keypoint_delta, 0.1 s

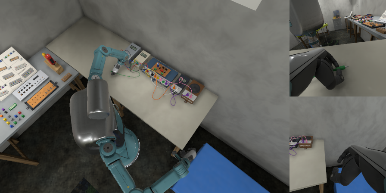R 231 1265 219, -14 87 48, 96 0 29, 9, tips 18 30 107, 18 64 108, 6 44 74. L -366 1512 1008, -48 87 13, 27 0 96, 2, tips 18 -34 106, 18 -57 108, 7 -44 66. Base. Camera 1527, -3 90 44, 100 3 0

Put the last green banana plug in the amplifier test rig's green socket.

R500500500496500499504500501t499499500i500501500m500500499 L500486500499500495502500504t500499499i500502499m500500500 B500500500
